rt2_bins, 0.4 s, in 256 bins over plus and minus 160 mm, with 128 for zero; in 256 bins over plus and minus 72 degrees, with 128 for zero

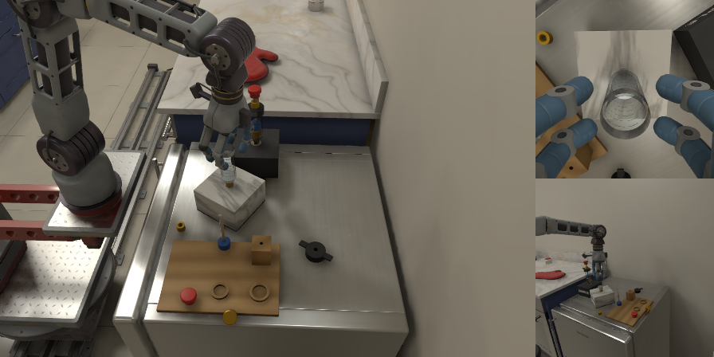R 758 -148 173, -8 6 -99, 52 85 1, 46, tips 19 -31 147, 18 31 147, -18 31 147, -18 -31 146. Base. Camera 872 -805 746, -3 71 -70, 100 4 0

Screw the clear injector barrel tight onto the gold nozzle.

0 128 128 130 124 121 207 163 128 128 128 128 128 128 128 128 128 128 128 128 128 128 128
